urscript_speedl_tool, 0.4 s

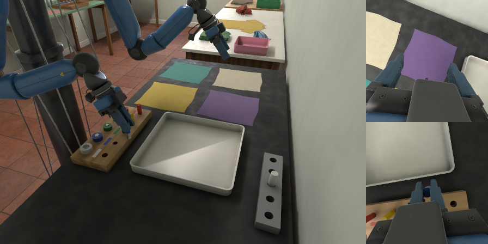R -180 468 643, 47 87 -16, -31 0 -95, 17. L 181 344 1000, 57 82 -8, -14 0 -99, 92. Base. Camera 594, 0 58 82, 100 0 0

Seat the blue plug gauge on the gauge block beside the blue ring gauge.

speedl(in_tool([-0.143, -0.002, -0.005, 0.00, 0.00, 0.00]), a=5) # right
rq_move(255) # right
speedl(in_tool([0.000, 0.000, 0.000, 0.00, 0.00, 0.00]), a=5) # left
rq_move(5) # left
set_base([0.000, 0.000, 0.000])
